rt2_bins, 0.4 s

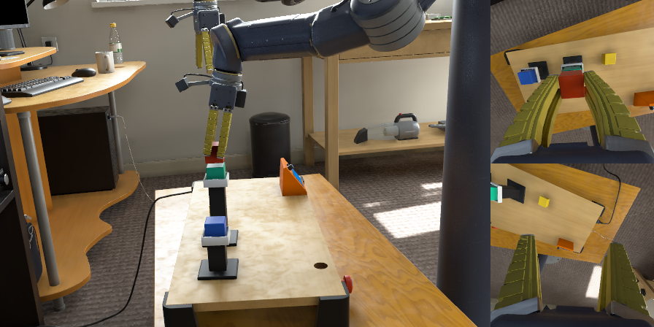R 656 -189 444, 0 0 -100, 20 -98 0, 110. L 656 102 297, 22 -3 -98, -10 -99 0, 37. Camera 653 1216 594, -5 -96 -29, -100 7 -5

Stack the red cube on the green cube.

0 128 128 128 128 128 128 0 128 128 121 128 128 128 192
